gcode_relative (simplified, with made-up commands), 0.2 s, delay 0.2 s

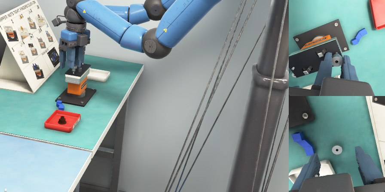R 635 -152 915, -1 0 -100, 99 -14 -1, 68. L 559 54 1009, 0 0 -100, 53 85 0, 20. Base. Camera 120 1462 1541, 11 -91 -39, -98 -17 12

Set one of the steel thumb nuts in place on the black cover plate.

T2 G91 G1 X0.0 Y0.0 Z0.0 A0.0 B0.0 C0.0 S0.4
